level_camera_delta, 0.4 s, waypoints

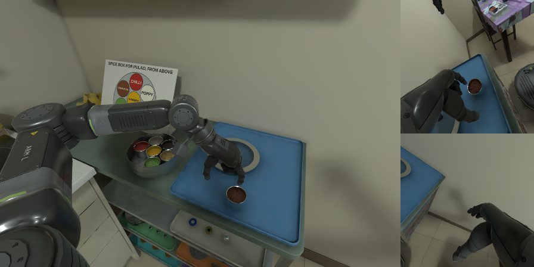R 392 265 121, 0 100 0, 56 0 83, 96, tips 15 -12 123, 21 106 124, 4 106 125, -13 107 122, -28 104 102. L 56 405 327, 0 100 0, -98 0 21, 51, tips 15 -1 124, 15 -91 125, 6 -44 74, -10 -40 66, -21 -39 59. Base. Camera 498, -1 60 80, 100 2 0

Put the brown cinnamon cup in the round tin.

R501500500t500500500 L539524480500503500501t500500500i500500500m500500499r500500500l501500500
